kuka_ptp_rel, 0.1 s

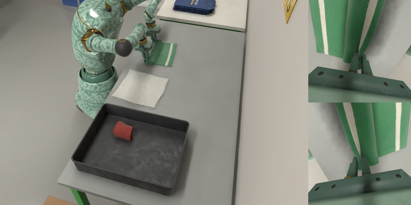R joints 131 30 -102 130 -118 95 -20, 456 -89 28, 21 0 -98, 98 1 21, 12. L joints 133 38 -104 134 -119 95 -22, 454 129 29, 21 0 -98, -98 -2 -21, 10. Torso joints 120. Base. Camera 877 -1438 1063, -18 67 -72, 96 27 1

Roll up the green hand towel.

R: PTP_REL {A1 -0.02, A2 0.26, A3 0.31, A4 -0.05, A5 0.68, A6 0.06, A7 -0.38}
R: GRIP(6.0)
L: PTP_REL {A1 0.15, A2 -0.15, A3 0.19, A4 -0.20, A5 0.66, A6 0.28, A7 -0.34}
L: GRIP(5.3)
